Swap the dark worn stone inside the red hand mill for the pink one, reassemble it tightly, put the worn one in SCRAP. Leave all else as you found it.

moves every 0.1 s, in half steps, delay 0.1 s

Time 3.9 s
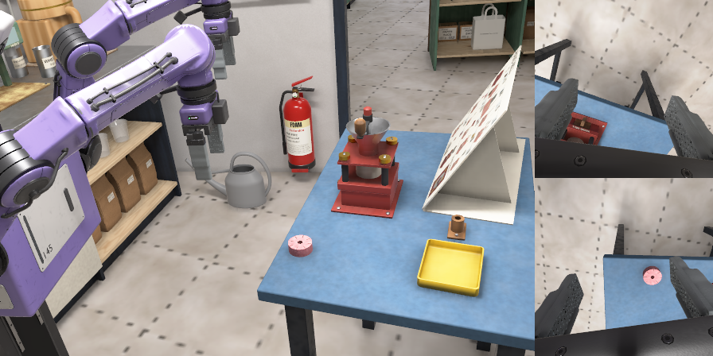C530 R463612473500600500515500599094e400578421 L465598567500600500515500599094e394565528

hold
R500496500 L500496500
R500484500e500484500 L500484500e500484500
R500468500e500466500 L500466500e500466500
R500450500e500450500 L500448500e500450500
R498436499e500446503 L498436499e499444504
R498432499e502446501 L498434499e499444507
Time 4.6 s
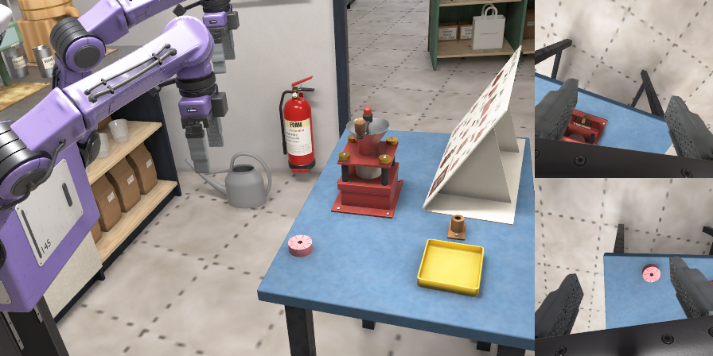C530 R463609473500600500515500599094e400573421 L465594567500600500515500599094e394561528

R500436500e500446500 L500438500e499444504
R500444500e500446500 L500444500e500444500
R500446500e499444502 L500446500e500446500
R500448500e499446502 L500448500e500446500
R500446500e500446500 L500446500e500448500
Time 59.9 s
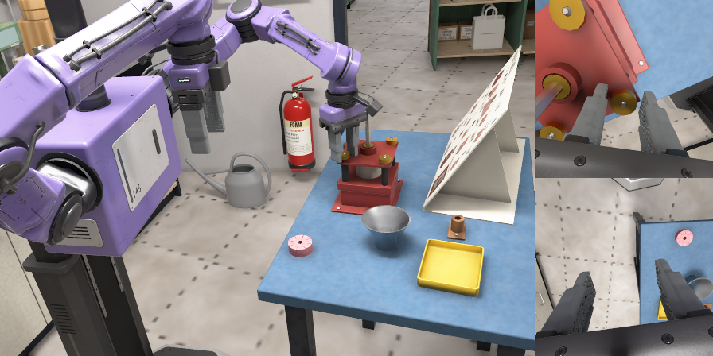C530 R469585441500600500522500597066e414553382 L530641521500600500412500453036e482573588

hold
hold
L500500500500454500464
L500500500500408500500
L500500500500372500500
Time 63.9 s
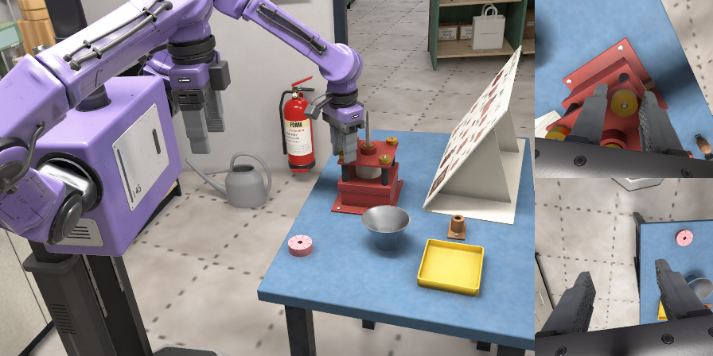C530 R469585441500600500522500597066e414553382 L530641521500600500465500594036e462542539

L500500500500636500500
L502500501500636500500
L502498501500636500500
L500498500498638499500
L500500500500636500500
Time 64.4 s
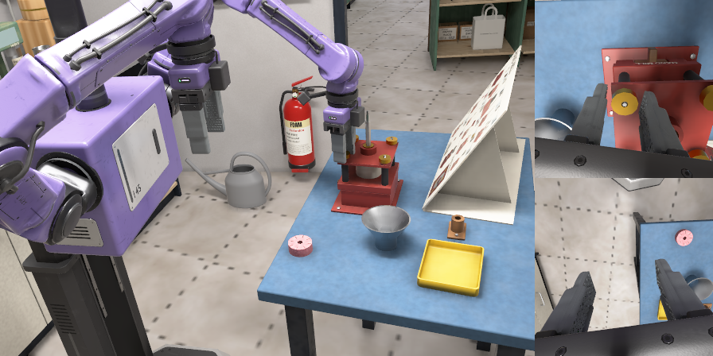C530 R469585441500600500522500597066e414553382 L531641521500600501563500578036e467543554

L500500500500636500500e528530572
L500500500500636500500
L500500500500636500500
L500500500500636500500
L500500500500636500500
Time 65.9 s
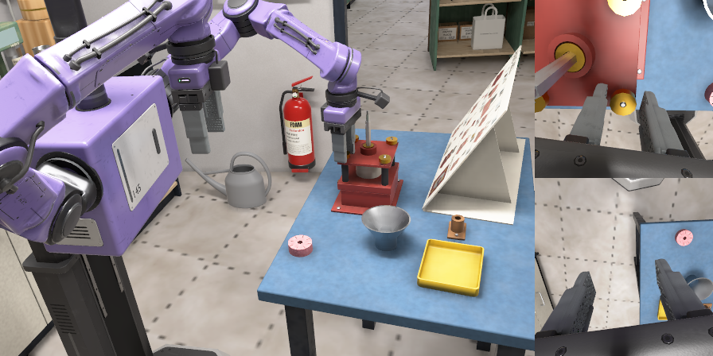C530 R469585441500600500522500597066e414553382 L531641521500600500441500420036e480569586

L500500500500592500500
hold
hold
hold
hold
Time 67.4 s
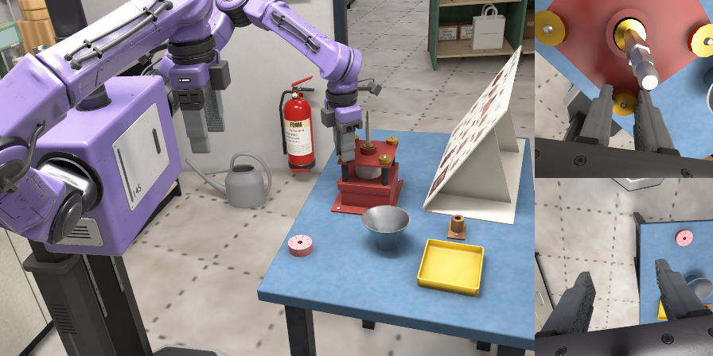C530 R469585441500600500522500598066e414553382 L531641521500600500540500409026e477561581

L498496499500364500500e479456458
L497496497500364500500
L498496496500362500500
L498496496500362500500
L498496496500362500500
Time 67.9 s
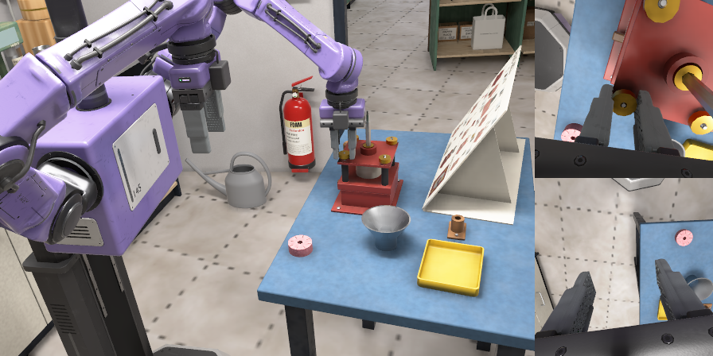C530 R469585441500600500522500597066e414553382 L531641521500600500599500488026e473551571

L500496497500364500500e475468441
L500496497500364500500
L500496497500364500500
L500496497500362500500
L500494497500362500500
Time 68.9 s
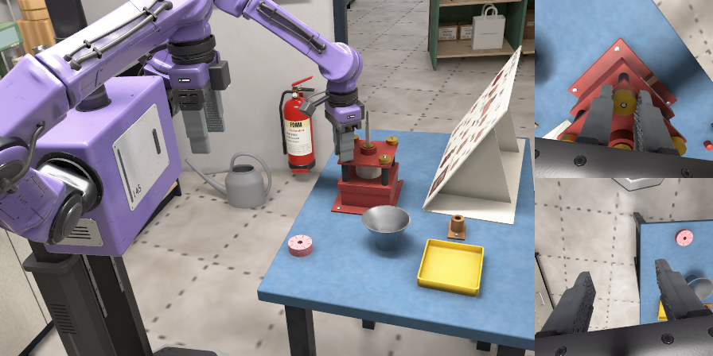C530 R469585441500600500522500597066e414553382 L530641521499600500463500593026e462541542

L501494498501370498500
L500496500501408498500
hold
hold
L499502502499498502500
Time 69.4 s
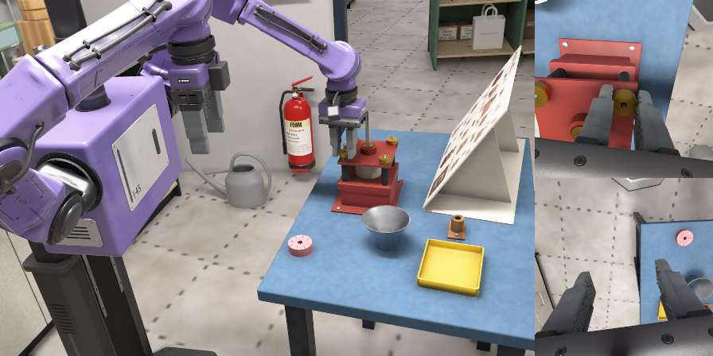C530 R469585441500600500522500597066e414553382 L531640521501600500411500547026e459542531

hold
hold
L500480500
L498460499
L500450497500506500500
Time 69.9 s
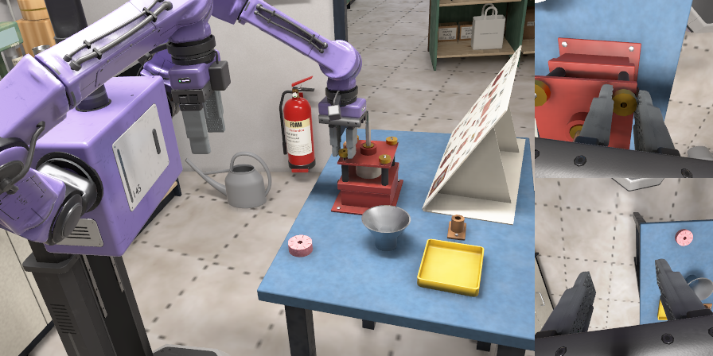C530 R469585441500600500522500597066e414553382 L531638521500600500411500546026e459542531

L498458493500514500500
L499468480500526500500
L498474466500538500500
L497482455500544500500
L497490449500546500500
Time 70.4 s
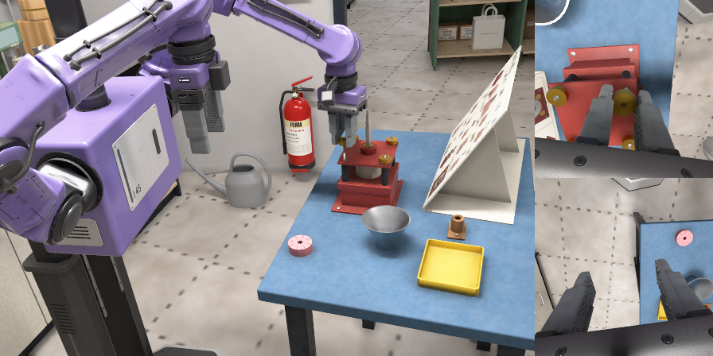C530 R469585441500600500522500597066e414553382 L530630517500600500420500560026e456540533

L495498448500546500500
L496504446500548500500
L495508445500548500500
L496510446499548502500
L496512446500548500500
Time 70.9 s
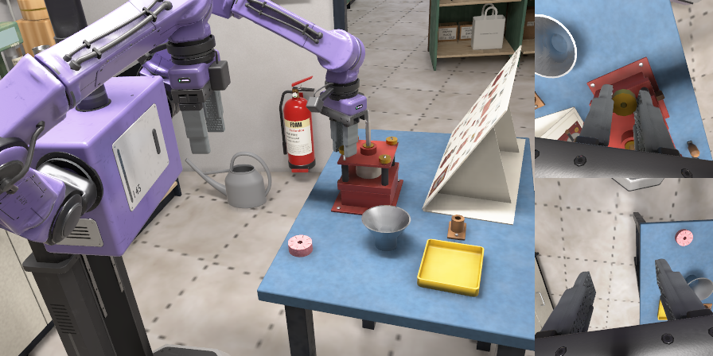C530 R469585441500600500522500597066e414553382 L529630505500600500446500584026e457541532

L496514446498548499500
L495516448498546499500
L495518448497546500500
L497520449500546500500
L497520449500548500500
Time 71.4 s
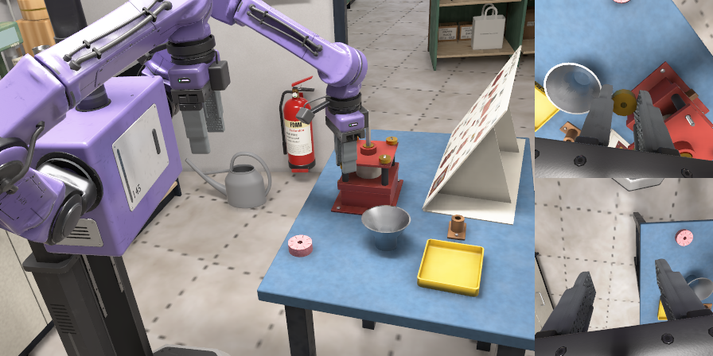C530 R469585441500600500522500597066e414553382 L528634494500600499479501598026e461544530

L497522452500548500500
L497524452500548500500
L495526454500548500500
L495528454500546500500
L497530455498546499500
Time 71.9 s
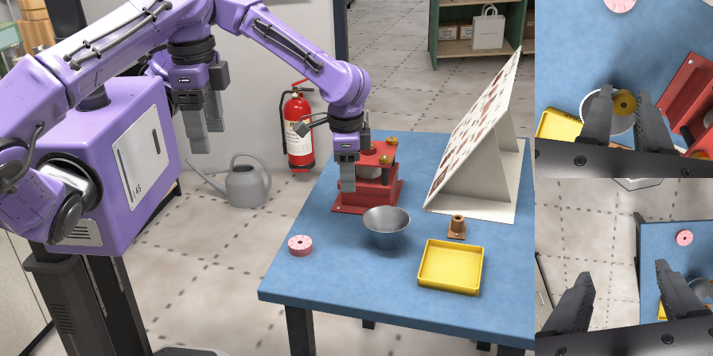C530 R469585441500600500522500597066e414553382 L528639483499600500516500599026e465548527

L497530455498546499500
L496532456498548499500
L497534458500548500500
L497538460500548500500
L497538460500548500500
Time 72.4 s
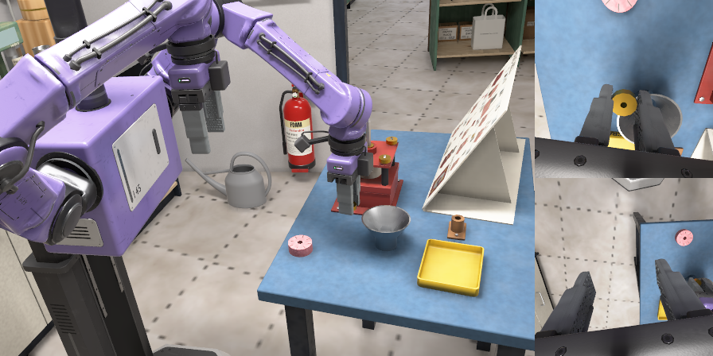C530 R469585441500600500522500597066e414553382 L527646474500600500550500587026e470554524

L497540463500546500500
L496542468500546500500
L498544472498546499500
L498546475498548499500
L498548477498548499500
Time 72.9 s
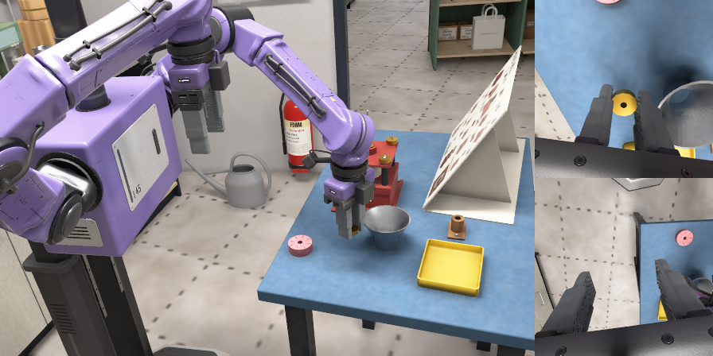C530 R469585441500600500522500597066e414553382 L526655466500600500577500564026e475561520

L497552482500548500500
L499550486500544500500
L498548490500540500500
L501544496500528500500
L500542500500516500500
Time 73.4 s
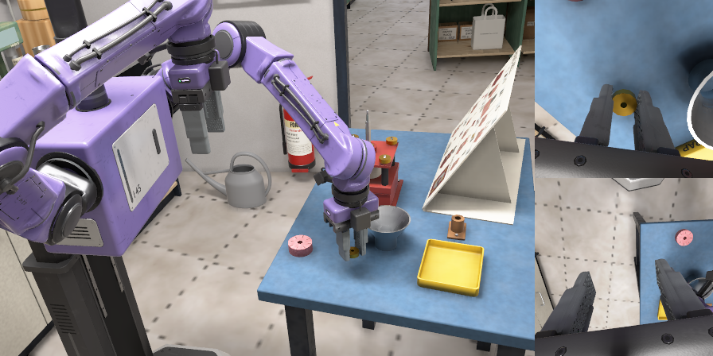C530 R469585441500600500522500597066e414553382 L526666463500600500594500535026e479569518

L500536500e516524503
L499528502e515518507
L500516500
hold
hold
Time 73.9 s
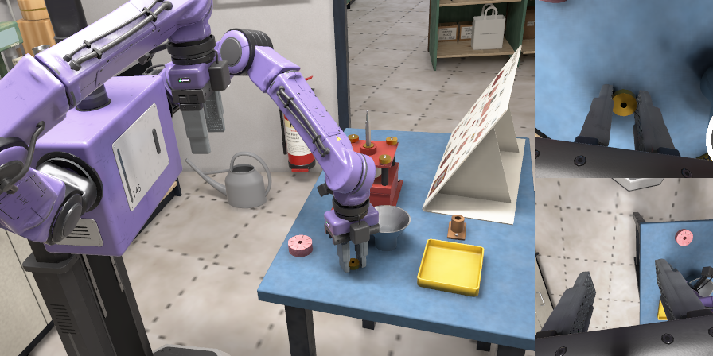C530 R469585441500600500522500597066e414553382 L526673463500600501595500531026e482573519

hold
hold
L500500500500500500510
hold
hold
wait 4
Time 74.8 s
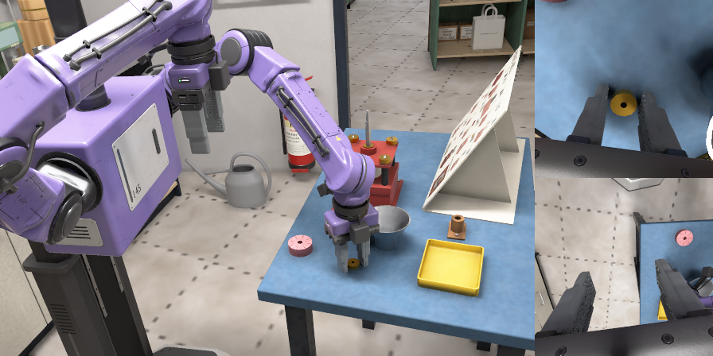C530 R469585441500600500522500597066e414553382 L526673463500600501595500531036e482574519

hold
L500500500
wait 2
L500478500
L500452500500504500500
L503416503498512499500
L502396507500524500500
L505378515500534500500
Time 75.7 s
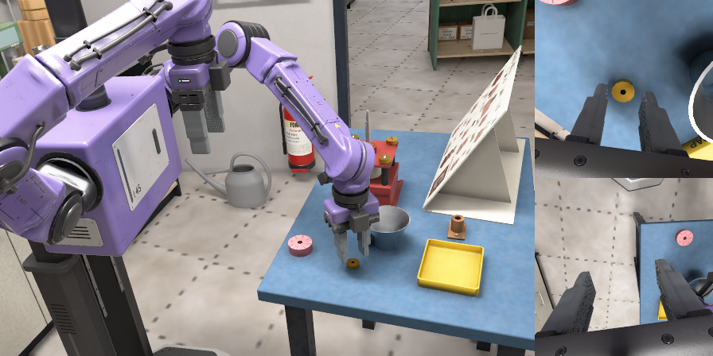C530 R469585441500600500522500597066e414553382 L527664463500600500596500527036e481570520

L510370525500542500500
L518370537500544500500
L523374549502546501500
L530382563502546501500
L535388573502546501500
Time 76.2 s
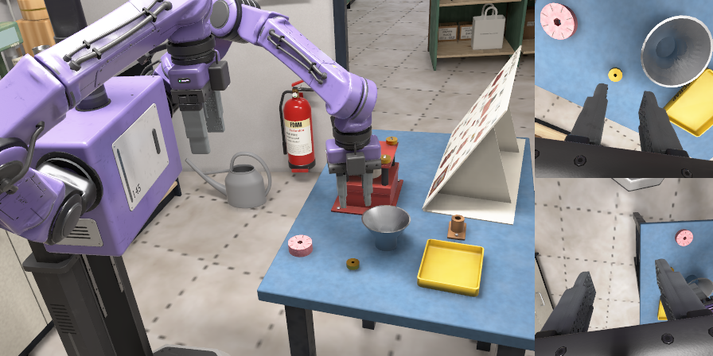C530 R469585441500600500522500597066e414553382 L530636470500600500600500496036e478558531

L541398584500546500500
L545408595500546500500
L550424604500546500500e511498576
L552434611502546501500
L555450617502546501500
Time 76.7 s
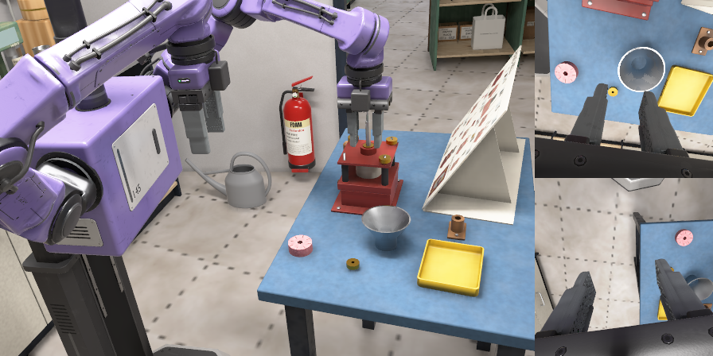C530 R469585441500600500522500597066e414553382 L539615489500600500592500461036e478554546

L556464621502546501500
L558484622500546500500
L557502624500546500500
L556526621500544500500
L553550613501544498500
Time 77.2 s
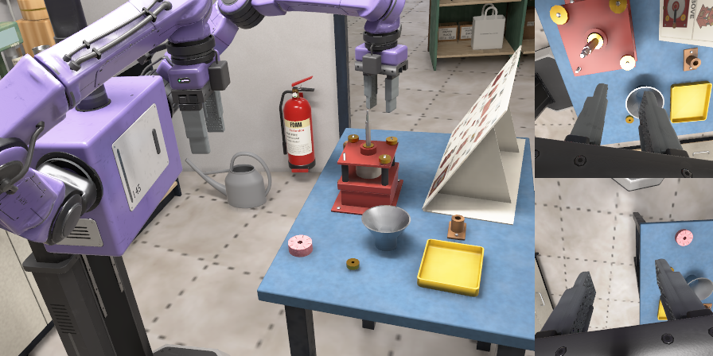C530 R469585441500600500522500597066e414553382 L551610515500600500573500432036e481558561

L546578596501546498500e523552559
L536600577501546498500
L523614549500542500500
L512614529500534500500
L505600510
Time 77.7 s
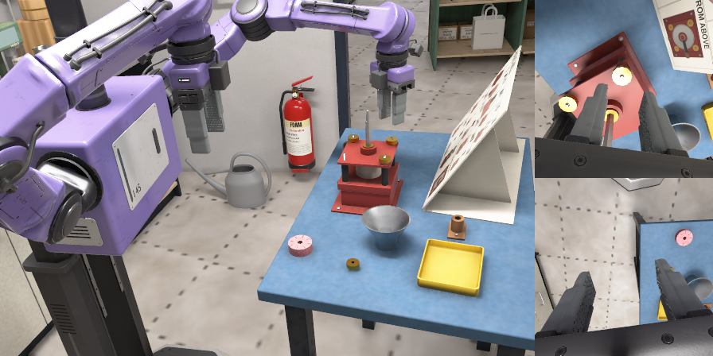C530 R469585441500600500522500597066e414553382 L560629533500600500547500412036e486568573

L500576503501514498500
L500544500501532498500
L500520500498558499500
L500504500498578499500
L500500500500580500500e504524514
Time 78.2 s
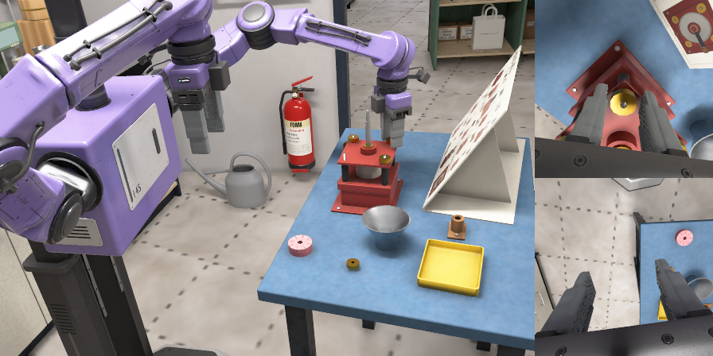C530 R469585441500600500522500597066e414553382 L560642534500600500522500402036e488575576

L500500500500558500500
L500500500500530500500
hold
L498498499
hold
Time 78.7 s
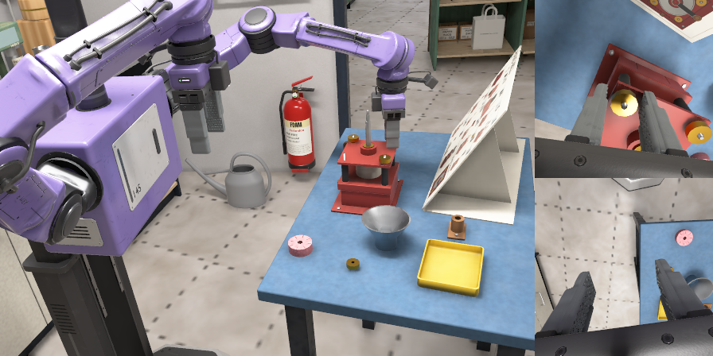C530 R469585441500600500522500597066e414553382 L560642534500600500489500401036e489578578

hold
hold
L500500500500454500464
L500500500500408500500
L500498500500372500500
L500500500500364500500
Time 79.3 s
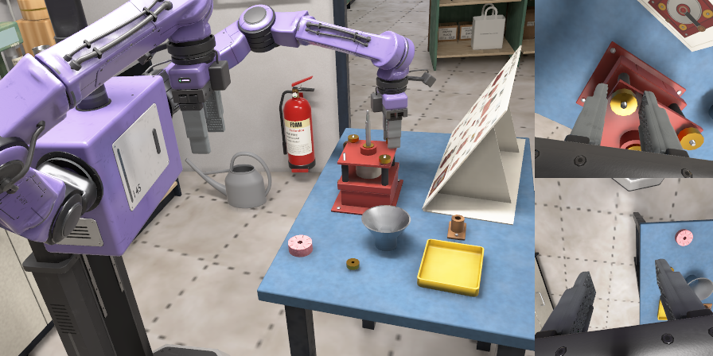C530 R469585441500600500522500597066e414553382 L560642534500600500512500401036e488576577

L500500500500364500500
L500500500500364500500e494474479
L500500500500362500500
L500500500500362500500
L500500500500362500500
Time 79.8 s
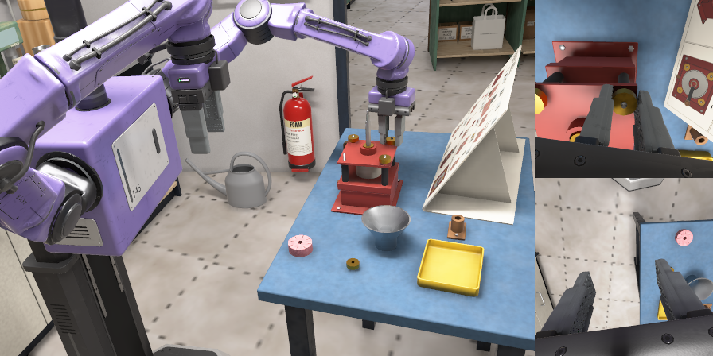C530 R469585441500600500522500597066e414553382 L560642534500600500591500459026e487570572

L500500500500364500500
L500500500500364500500e494478468
L500500500500362500500
L500500500500362500500
L500500500500362500500
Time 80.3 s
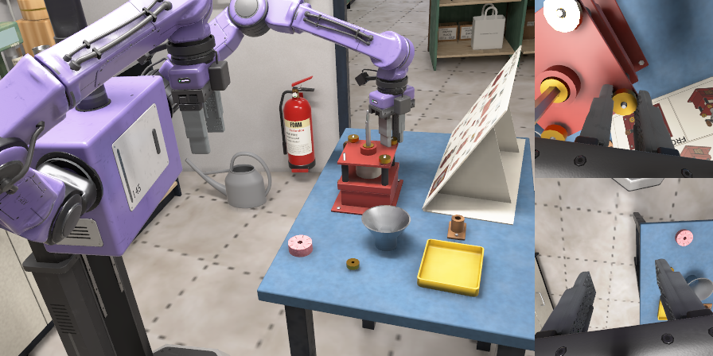C530 R469585441500600500522500597066e414553382 L560642534500600500582500557026e485564565

L498500499502364501500
L498500499502364501500e494486461
L498500499500364500500
L498500499500362500500
L498500499500362500500
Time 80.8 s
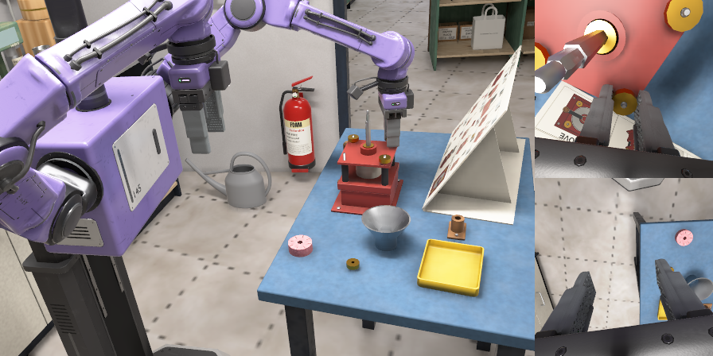C530 R469585441500600500522500597066e414553382 L560642534500600500493500600026e484560556

L498500499500362500500
L498500499500364500500
L498500499500364500500
L498500499500364500500
L498500499500362500500
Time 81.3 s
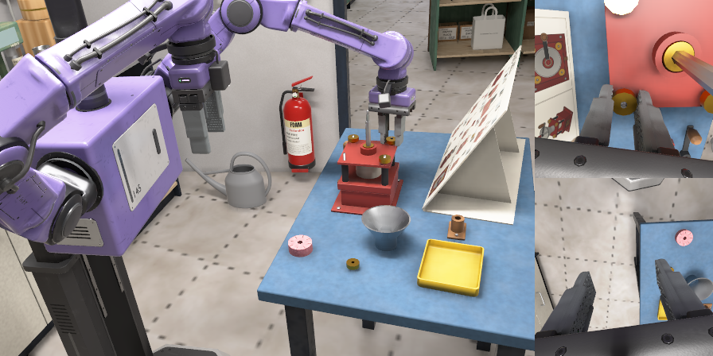C530 R469585441500600500522500597066e414553382 L560642534500600500411500545026e482558547

L498500499500362500500
L498500499502370501500
L498500499502410501500
L498500499502454501500
L498500499500486500500
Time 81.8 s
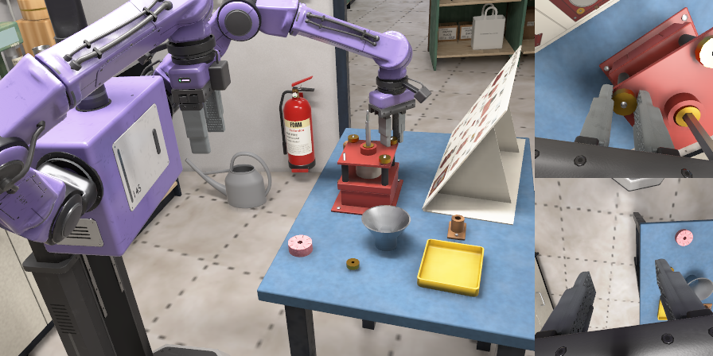C530 R469585441500600500522500597066e414553382 L560641534500600500412500452026e481559538

hold
hold
L498500499500548500511
L498500499500594500500
L500500500500628500500e507496543
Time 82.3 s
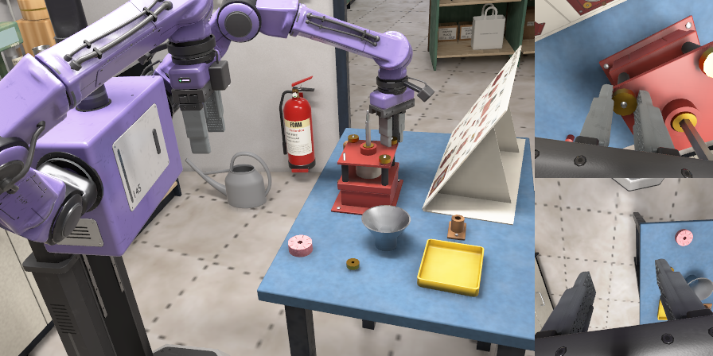C530 R469585441500600500522500597066e414553382 L560642534500600500413500451036e481559538

L502500501500636500500
L502500501500638500500
L502500501500638500500
L500500500500638500500
L500498500500636500500
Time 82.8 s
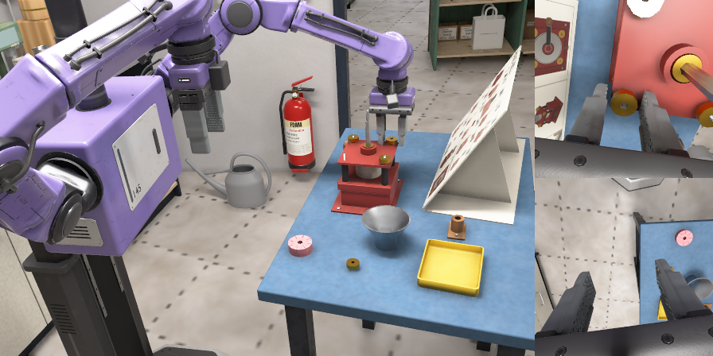C530 R469585441500600500522500597066e414553382 L560642534500600500412500547037e482558547

L499500502500636500500
L499500502499636502500
L499500502499636502500
L500500500500638500500e509516548
L500500500500638500500
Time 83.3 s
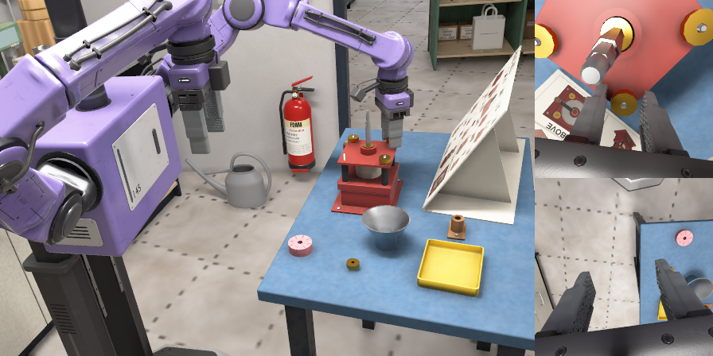C530 R469585441500600500522500597066e414553382 L560642534500600500494500600037e484560556

L500500500500638500500
L500498500500636500500
L500500500500636500500
L500500500500636500500
L500500500500636500500e507528538
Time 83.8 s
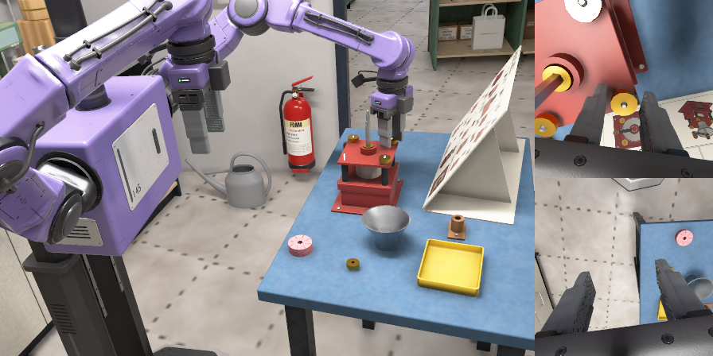C530 R469585441500600500522500597066e414553382 L560642534500600500583500556037e485564565

L500500500500636500500
L500500500498638499500
L500500500500638500500
L500500500500636500500
L500500500500636500500
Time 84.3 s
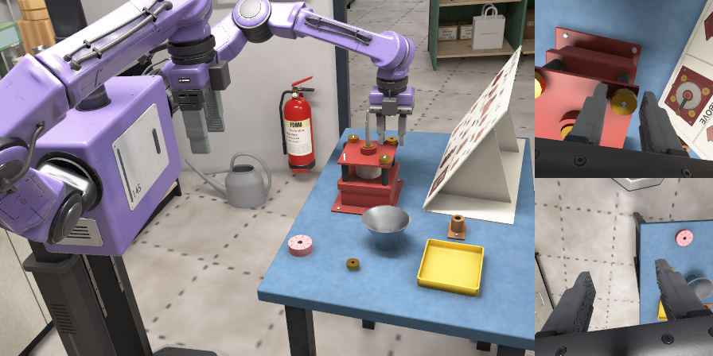C530 R469585441500600500522500597066e414553382 L560642534500600500590500457037e487570572

L500500500500636500500e507532525
L500500500500638500500
L500500500500630500500
L500500500500592500500
hold
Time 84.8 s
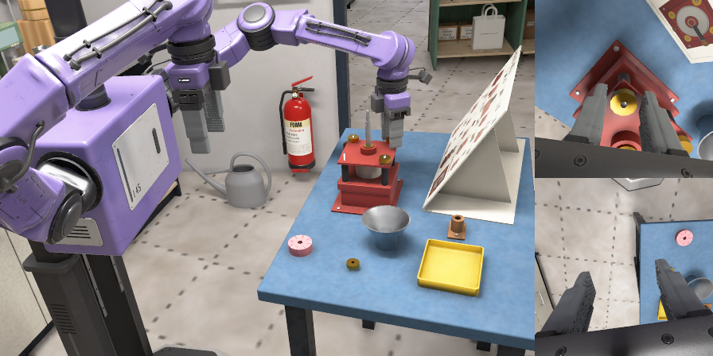C530 R469585441500600500522500597066e414553382 L560642534500600500510500401037e489576577

hold
hold
hold
L500500500500454500464
L500498500500408500500
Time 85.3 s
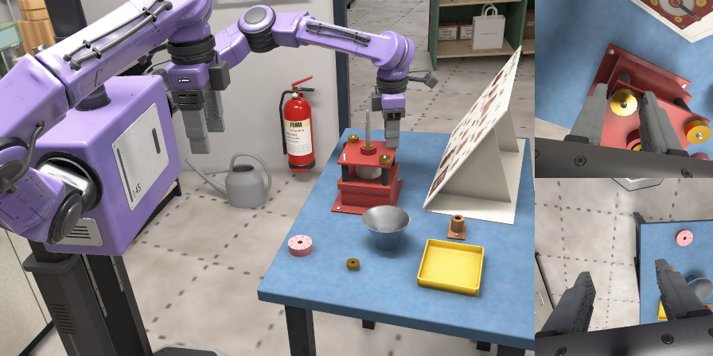C530 R469585441500600500522500597066e414553382 L560642534500600500490500401037e489577577

L500498500500374500500e493476486
L500498500500364500500
L500498500500362500500
L500498500500362500500
L500498500500364500500e491472476
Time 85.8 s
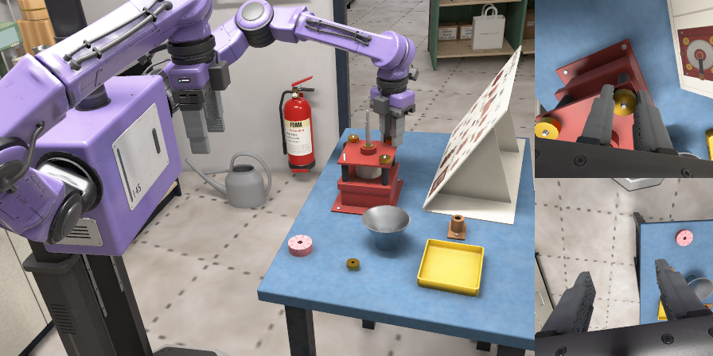C530 R469585441500600500522500597066e414553382 L560642534500600500567500426024e488572574

L500498500500364500500
L498498499500362500500
L498498499500362500500
L498498499500362500500e494476468
L498498499502364501500
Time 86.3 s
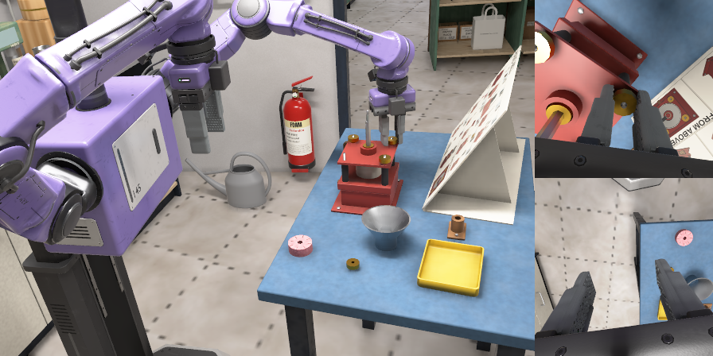C530 R469585441500600500522500597066e414553382 L560642534500600500598500520024e486566568

L500498500502364501500
L500500500500364500500
L500500500500362500500
L500500500500362500500e493484462
L500500500500362500500
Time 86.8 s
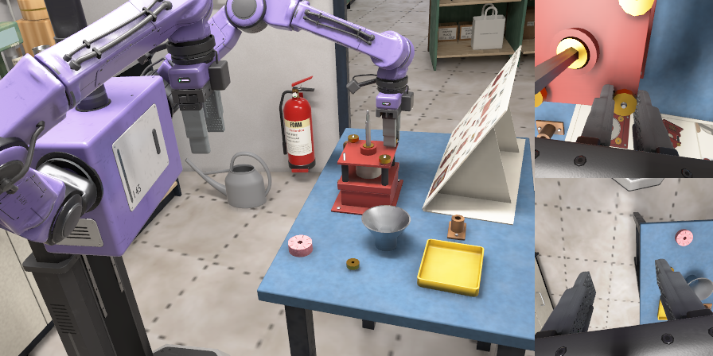C530 R469585441500600500522500597066e414553382 L560642534500600500534500594024e484561560

L500500500500364500500
L500500500502364501500
L500500500502364501500
L500500500502362501500
L500500500500362500500
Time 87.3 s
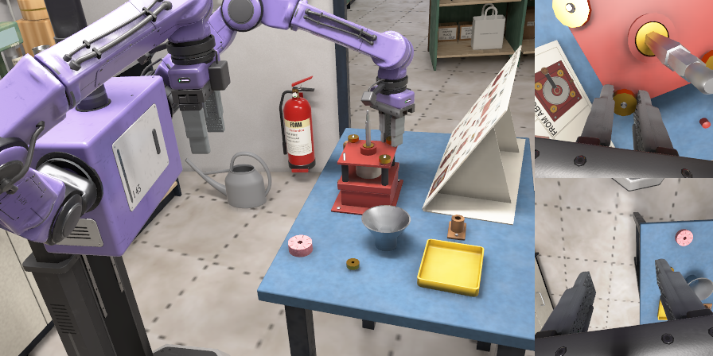C530 R469585441500600500522500597066e414553382 L560642534500600500436500577024e483559551

L500500500502362501500
L500500500502364501500e496500465
L500500500502364501500
L500500500502372501500
L500500500500408500500
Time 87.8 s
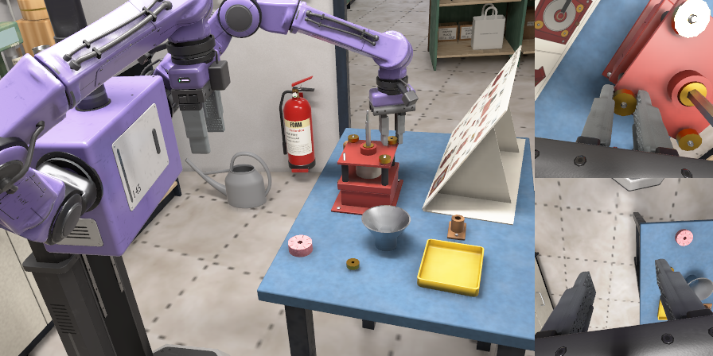C530 R469585441500600500522500597066e414553382 L560641534500600500401500485024e482558542

hold
hold
L498500499500498500500
hold
L498500499500508500512
